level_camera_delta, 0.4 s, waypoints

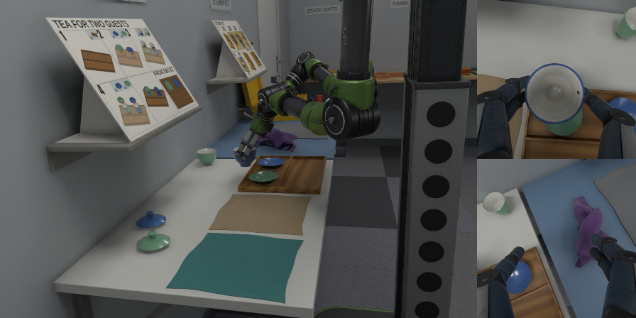R 121 328 1680, -46 83 32, 57 -1 82, 101, tips 0 -60 146, 12 59 147, -12 59 147. L -5 389 1352, -51 85 13, 25 1 97, 68, tips 0 42 145, 12 -44 147, -12 -43 147. Base. Camera 511, -2 29 96, 100 7 0

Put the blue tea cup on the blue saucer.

R500500500500500500501t500499500i500500500m500501500 L578522637501500500485t500489499i500509499m500511499 B500500500
